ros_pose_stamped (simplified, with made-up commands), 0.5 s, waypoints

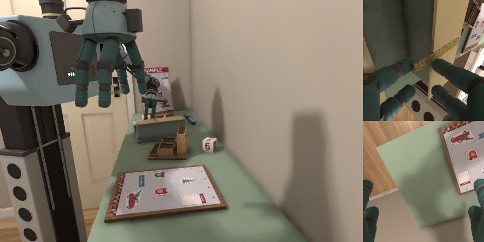R 400 -281 322, 0 0 -100, 0 100 0, 112, tips 19 -66 131, 19 66 131, -19 66 131, -19 -66 131. L 162 417 103, 17 -73 -66, 38 -57 73, 19, tips 18 17 131, 19 -18 131, -19 -18 131, -19 18 131. Base. Camera 597 -616 367, -24 94 -26, 97 24 -3
right_pose: {position: {x: 0.4003, y: -0.2810, z: 0.3224}, orientation: {x: 0.000, y: -1.000, z: 0.000, w: 0.001}}
right_gripper: {position: 0.1117}
right_thumb: {thumb_x: 0.0186, thumb_y: -0.0658, thumb_z: 0.1312}
right_index: {index_x: 0.0186, index_y: 0.0657, index_z: 0.1312}
right_middle: {middle_x: -0.0186, middle_y: 0.0657, middle_z: 0.1312}
right_ring: {ring_x: -0.0186, ring_y: -0.0657, ring_z: 0.1312}
left_pose: {position: {x: 0.1624, y: 0.4171, z: 0.1025}, orientation: {x: 0.886, y: 0.212, z: -0.003, w: 0.413}}
left_gripper: {position: 0.0190}
left_thumb: {thumb_x: 0.0183, thumb_y: 0.0171, thumb_z: 0.1309}
left_index: {index_x: 0.0186, index_y: -0.0181, index_z: 0.1311}
left_middle: {middle_x: -0.0186, middle_y: -0.0177, middle_z: 0.1311}
left_ring: {ring_x: -0.0186, ring_y: 0.0180, ring_z: 0.1310}
base: {forward: 0.0000, left: 0.0000, turn_left: 0.000}

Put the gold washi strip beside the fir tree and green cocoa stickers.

right_pose: {position: {x: 0.4002, y: -0.2810, z: 0.3225}, orientation: {x: 0.000, y: -1.000, z: 0.000, w: 0.000}}
left_pose: {position: {x: 0.1626, y: 0.4166, z: 0.1079}, orientation: {x: 0.886, y: 0.211, z: -0.003, w: 0.414}}
left_gripper: {position: 0.0013}
left_thumb: {thumb_x: 0.0183, thumb_y: 0.0075, thumb_z: 0.1310}
left_index: {index_x: 0.0186, index_y: -0.0089, index_z: 0.1311}
left_middle: {middle_x: -0.0186, middle_y: -0.0085, middle_z: 0.1311}
left_ring: {ring_x: -0.0186, ring_y: 0.0087, ring_z: 0.1310}
base: {forward: -0.0002, left: 0.0001, turn_left: 0.000}
